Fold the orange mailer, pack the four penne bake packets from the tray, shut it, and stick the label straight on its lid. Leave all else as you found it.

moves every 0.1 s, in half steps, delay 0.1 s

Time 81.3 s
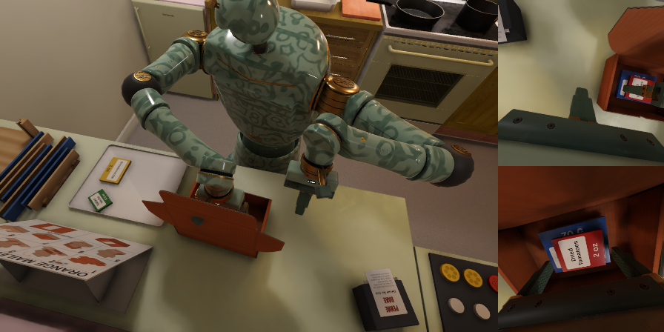C555 R489665324500600500404500528110e439603377 L537647316490594467404500528000e613611329

R485404507500498500500
R462414519500496500500
R434444531500496500497
R415476540
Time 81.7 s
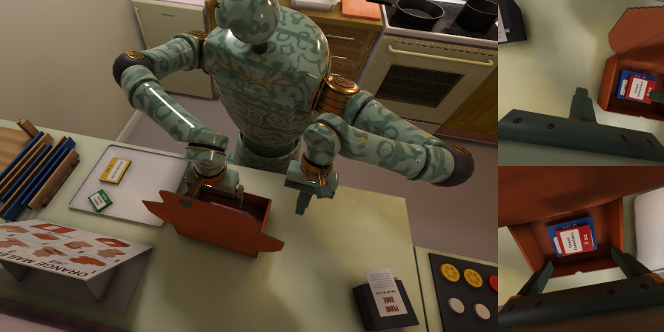C555 R481649328500600499403500526106e432593383 L537647316490594467404499528000e613611329

R405498545500498500497
R402506545
R403506546500496500497
R402506545
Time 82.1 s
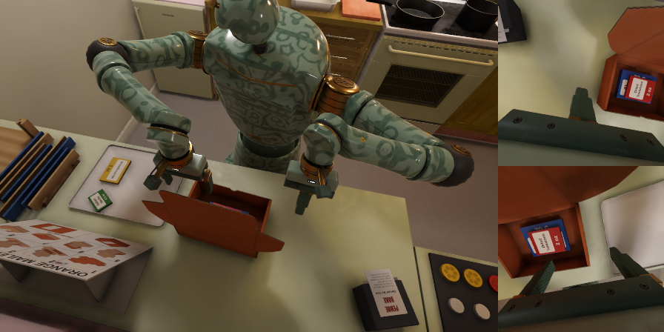C555 R464649335500600499403501525100e419593391 L537647316490594467404499528000e613611329

R402508545501498501497
R401508546501498501500
R402508547501498501497
R403508546500498500500
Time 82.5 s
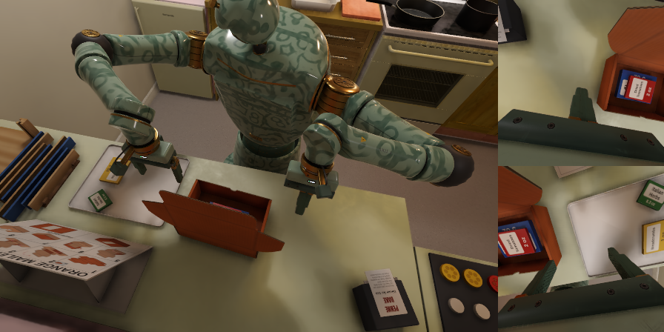C555 R440650345500600499403500522094e401596408 L537647316490594467404499528000e613611329

R402508545501498499497
R403506543
R403504543501498501497
R405504545500496503500
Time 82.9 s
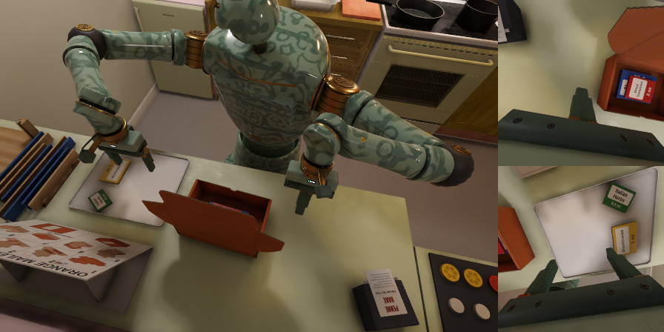C555 R422651353501600499402501521088e393600419 L537647316490594467404499528000e613611329

R405510545499496501497
R406516543
R420536534
R448566522501500501500
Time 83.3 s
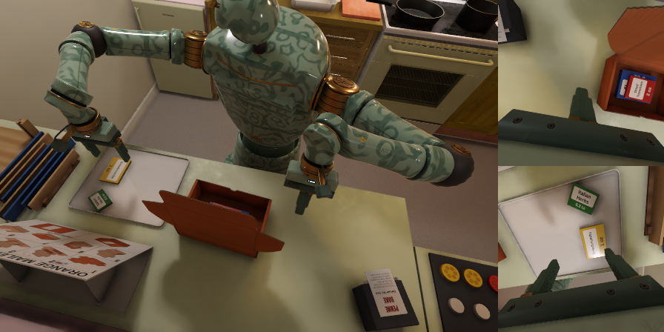C555 R402654362501600499402501519085e387605433 L537646316490594467404499528000e613611329

R475580512
R492566506
R499540501
R501516501
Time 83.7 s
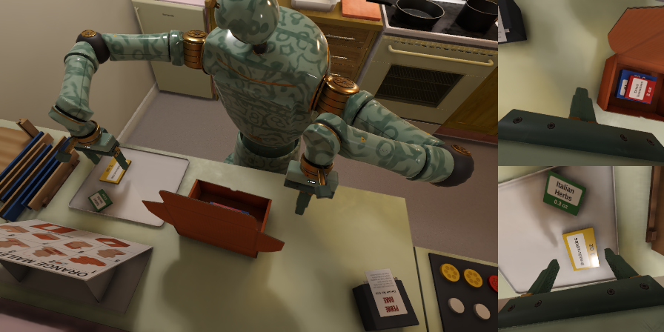C555 R397669364501600500402501519085e385612437 L537647316490594467404500528000e613611329

hold
hold
hold
R499514501
R497528503
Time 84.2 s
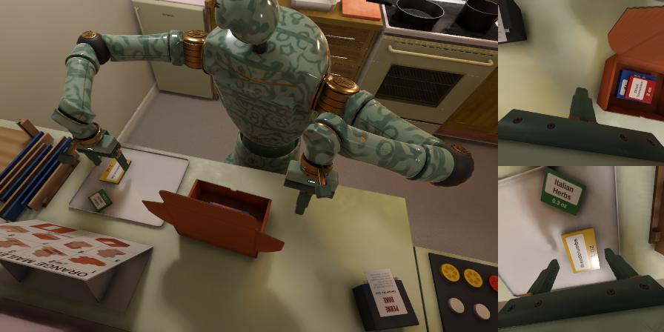C555 R397670364500600500402500519085e385614437 L537647316490594467404500528000e613611329

R499534504
R500530503
R501518501
hold
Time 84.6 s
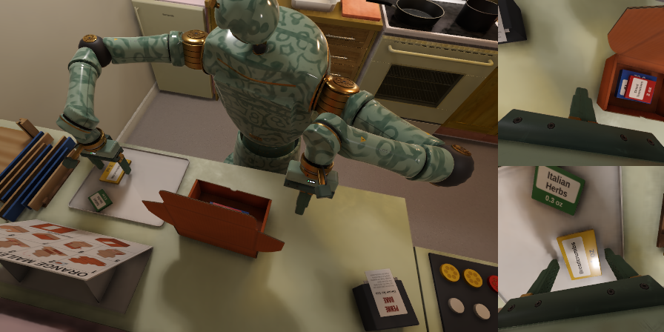C555 R397676365500600500402500519085e385617437 L537647316490594467404500528000e613611329

hold
R500498500500500500497
hold
hold
R501498501500500500497
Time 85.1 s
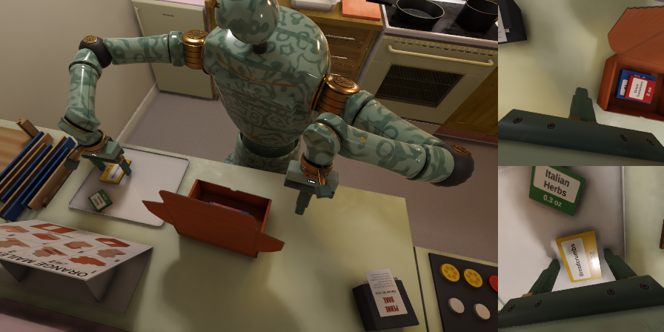C555 R397677365501600500402501519082e385617437 L537647316490594467404500528000e613611329

hold
R500498503499500501497
hold
R500500500500500500497
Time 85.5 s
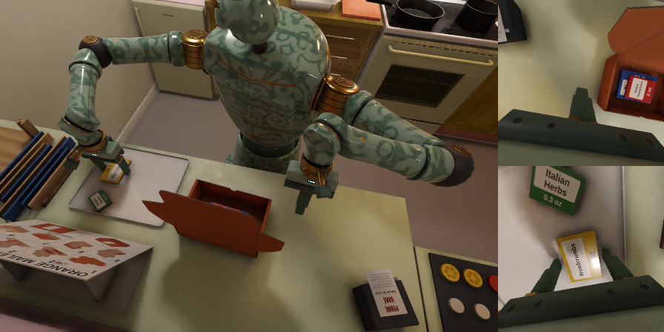C555 R397677365500600500402500519076e385617437 L537647316490594467404500528000e613611329

hold
R501500501500500500497
hold
R501498501500500500497
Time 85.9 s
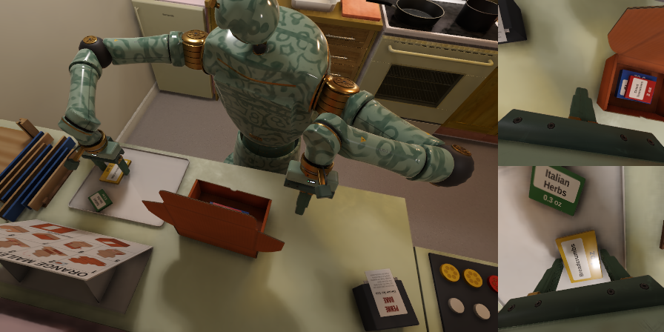C555 R397677365500600500402500519070e385617437 L537647316490594467404500528000e613611329

R500498500
R500498500500500500497
hold
R501498501500500500497
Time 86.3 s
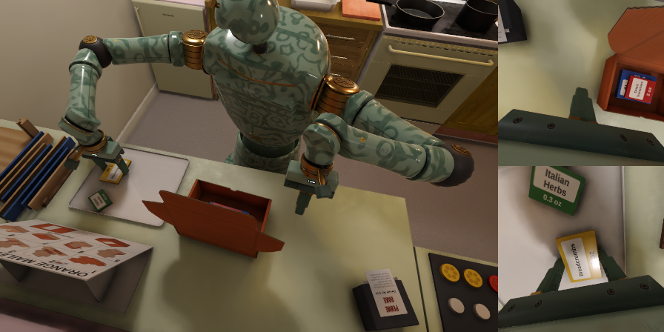C555 R397677365500600500402500519064e385617437 L537647316490594467404500528000e613611329

hold
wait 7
R500476500
R506450497
R522424491
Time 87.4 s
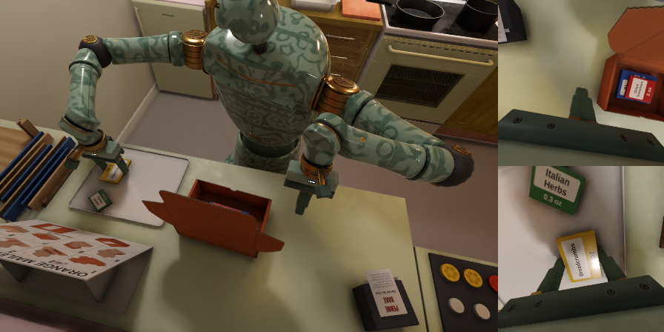C555 R397674365500600500402500519064e385615437 L537647316490594467404500528000e613611329

R541414484
R559422473500502500500
R576438467
R587462461501502499500
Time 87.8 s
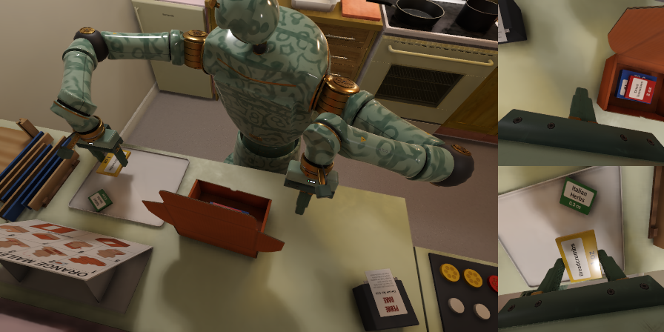C555 R404660361500600499402500520064e387608433 L537646316490594466404500528000e613611329

R592484458501504499500
R597496457500504500500
R598498455
R597498457500502500500
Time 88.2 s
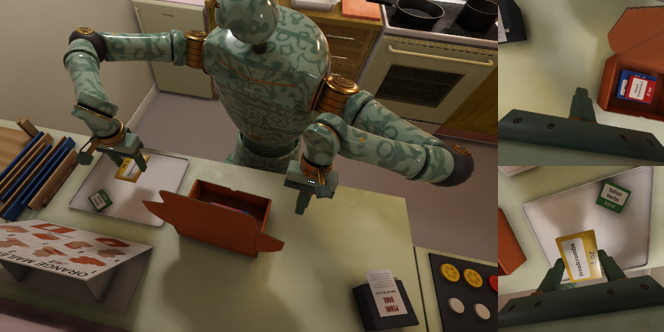C555 R426655351500600500403500522064e394601415 L537647316490594467404500528000e613611329

R597498457
R595498455499504499500
R598496455499504499500
R598496455
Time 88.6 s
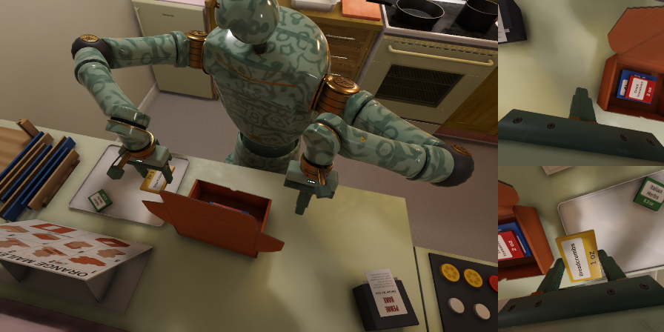C555 R446655342500600500403500524064e406598400 L537647316490594466404500528000e613611329

R598498455500502500500
R595498455
R595498455499502499500
R595498455499504499500
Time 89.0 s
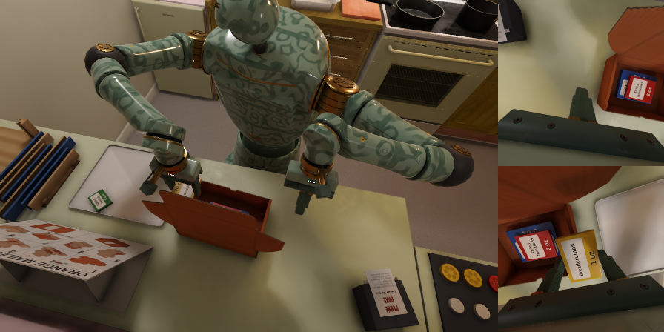C555 R467655333500600500403500526064e422597387 L537647316490594467404500528000e613611329

R594504457
R580528463
R562552470497502500500
R534558482
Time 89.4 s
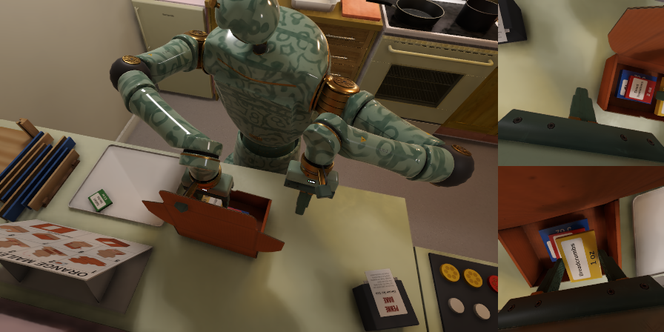C555 R484657325500600501404500527064e435598380 L537647316490594466404500528000e613611329

R510550493
R497538500
R499528501500500500518
R499514501500500500500
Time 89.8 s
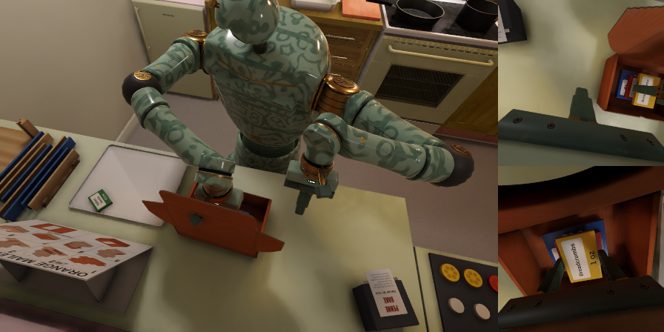C555 R488668323500600500404500528064e439605377 L537647316490594467404500528000e613611329

hold
hold
hold
hold
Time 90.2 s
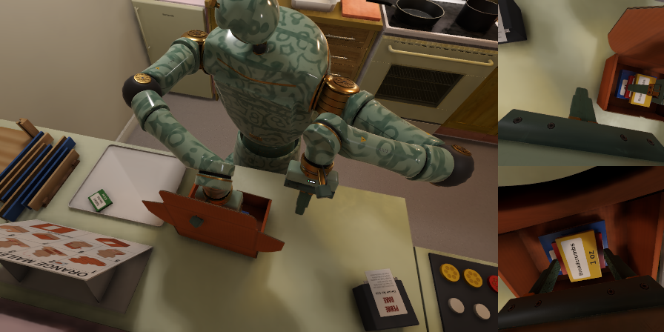C555 R488670323500600500404500528082e438606377 L537647316490594467404499528000e613611329

R501494501
R500474500500502500500
R500448500500506500500
R496420502500510500500
R489404506500514500500
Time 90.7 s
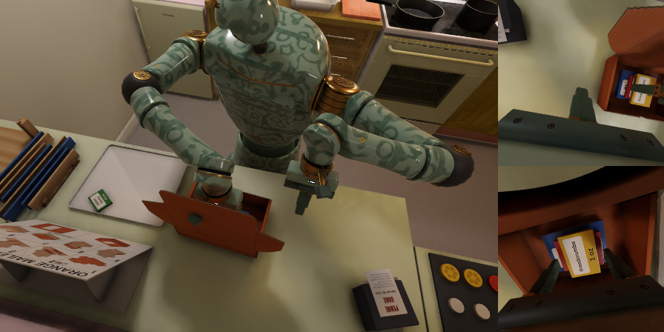C555 R488665323500600500405500530082e439603377 L537647316490594467404500528000e613611329

R458420515500516500500
R424450524500518500500
R404482530500516500500
R397502532501516499500
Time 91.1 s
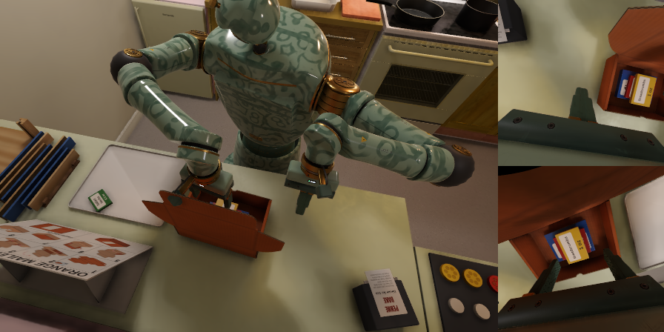C555 R477649326500600499409501542082e428592385 L537647316490594467404499528000e613611329

R396510533503514500500
R393512534501514501500
R395510532501514501500
R396510533500514500500
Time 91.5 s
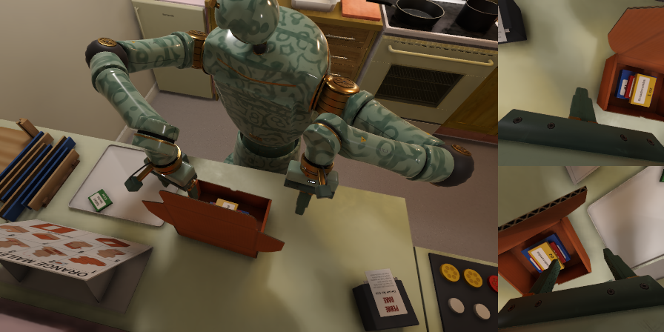C555 R455651333500600499414501551082e412594396 L537647316490594467404499528000e613611329

R396510531500514500500
R395508526501514501500
R394506518501514501500
R393502514500514500500
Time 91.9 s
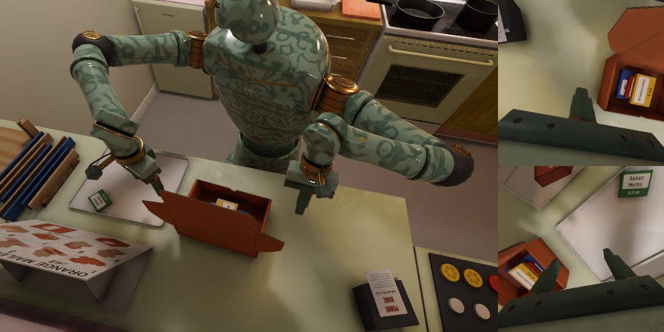C555 R435652338501600499419501559082e403596404 L537646316490594467404499528000e613611329

R393500508500514500500
R391500504501514501500
R391504501500516503500
R397514501499516501500
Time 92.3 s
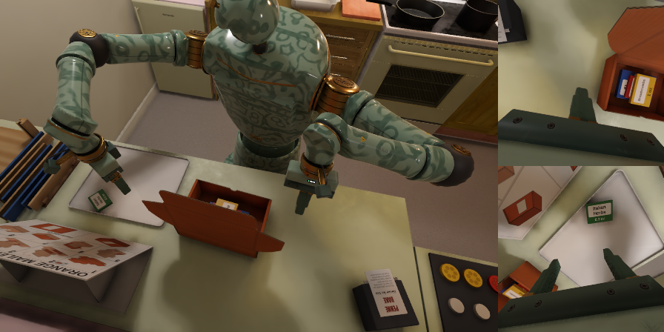C555 R410653339501600500426500568082e397600412 L537647316490594467404499528000e613611329

R422546500499510501500
R452576501
R480576500
R494556500499502501500
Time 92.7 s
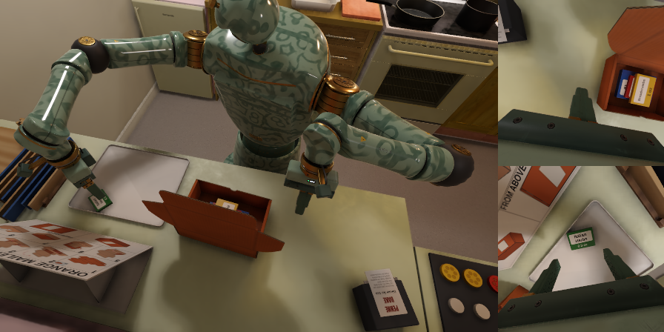C555 R396662340501600500431501572082e395606413 L537647316490594467404499528000e613611329

R503526500
R503508500500500500500
hold
hold
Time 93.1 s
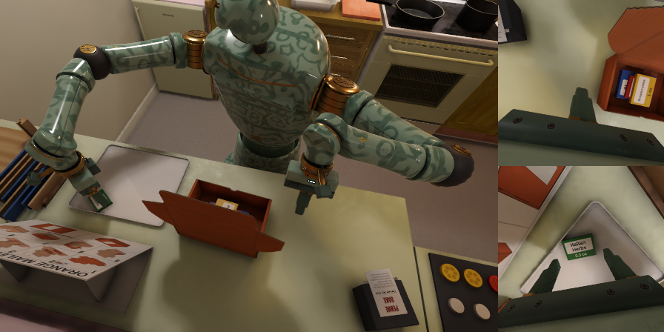C555 R395669339500600500431500572082e394610413 L537646316490594466404500528000e613611329

R501516501500498500500
R504532501500496500500
R504538501
R503530500499500501497
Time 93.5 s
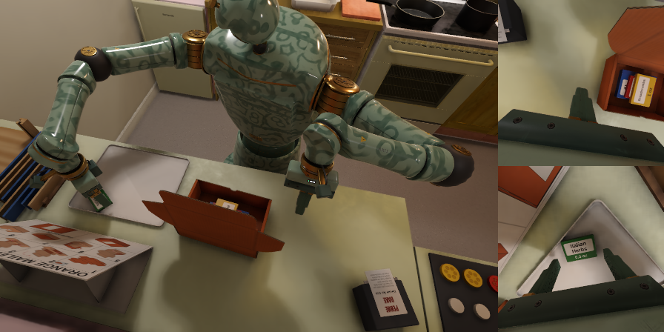C555 R395673339501600500430500571082e394612413 L537647316490594467404500528000e613611329

R501516501
R501504499500500500497
hold
R501498501500500500497
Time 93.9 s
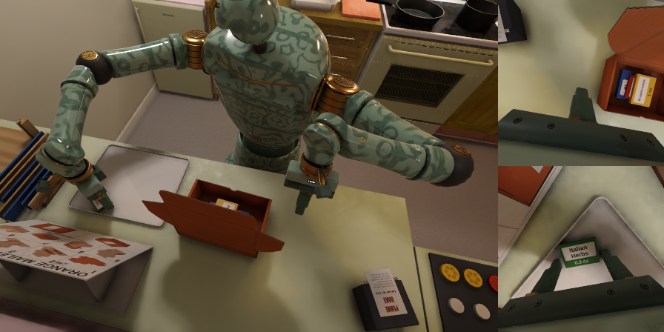C555 R396677339500600500430500571076e394614412 L537646316490594467404500528000e613611329

hold
R499498501500500500497
R500500500
R503500500500500500497
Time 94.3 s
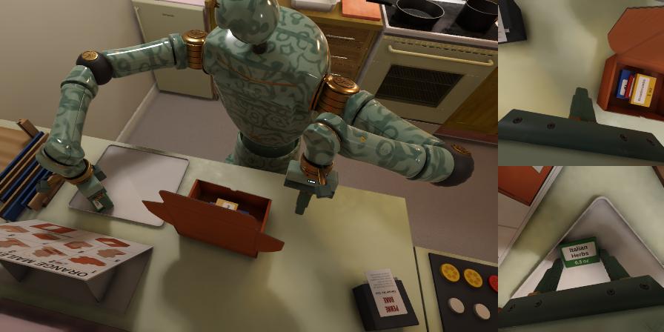C555 R396677339500600500430500571070e394614412 L537647316490594467404500528000e613611329

R501498501
R500498500500500500497
hold
R501498501500500500497
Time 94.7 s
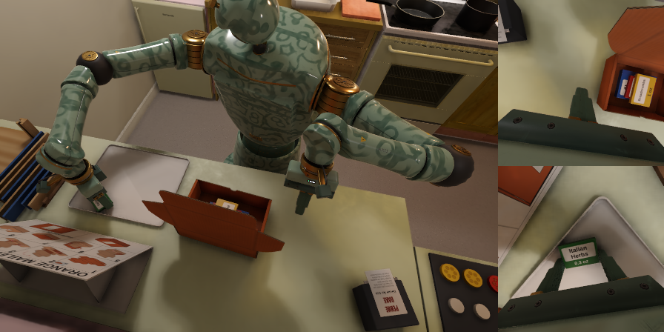C555 R396677339500600500430500571064e394614412 L537646316490594467404500528000e613611329

hold
hold
hold
hold
R501474501500500500497
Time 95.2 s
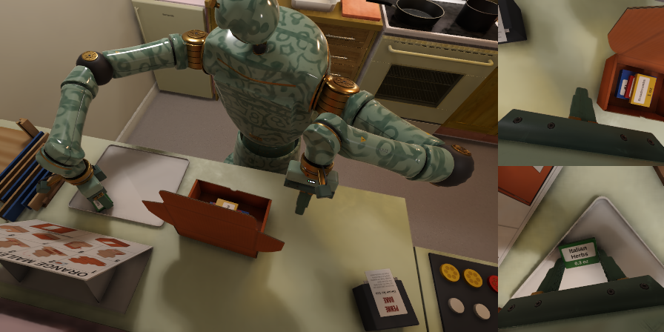C555 R396677339500600500430500571063e394614412 L537647316490594467404500528000e613611329

R506446500500498500500
R525420497497494500500
R547412495499488499500
R571422498500484500500
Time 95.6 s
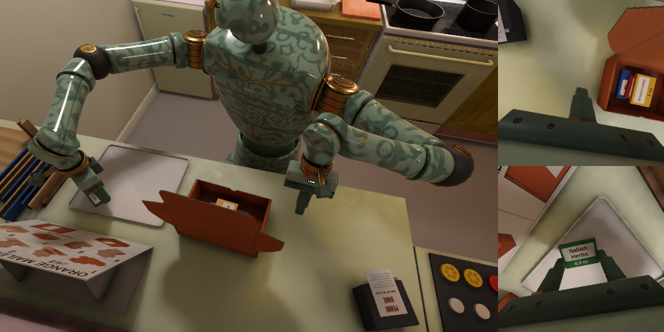C555 R399666339500600499428501569063e394609412 L537647316490594467404500528000e613611329

R588440504501482501500
R601466510500484500500
R609486513501484499500
R611498512501486499500
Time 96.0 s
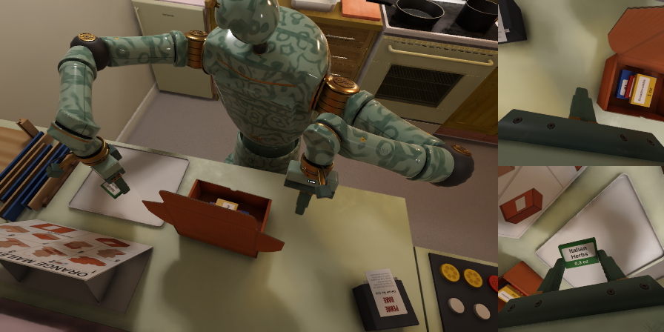C555 R418655340500600499420501560063e397601411 L537647316490594467404500528000e613611329

R612498505501486499500
R612498493500484500500
R609498482500482500500
R608498474501484499500
